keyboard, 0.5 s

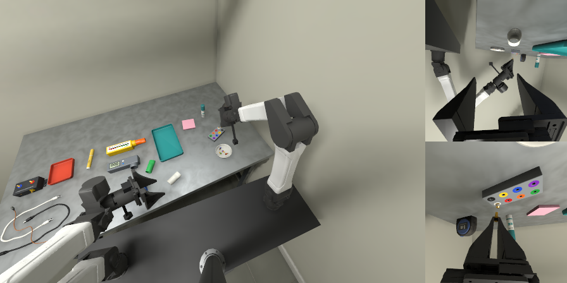R 55 627 540, -31 73 60, -94 -15 -30, 8. L -223 591 172, 75 31 58, -65 20 74, 75. Camera 695, 0 83 56, 100 0 0

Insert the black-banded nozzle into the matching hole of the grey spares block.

R> f16 w8 i9 q6 l6 x5
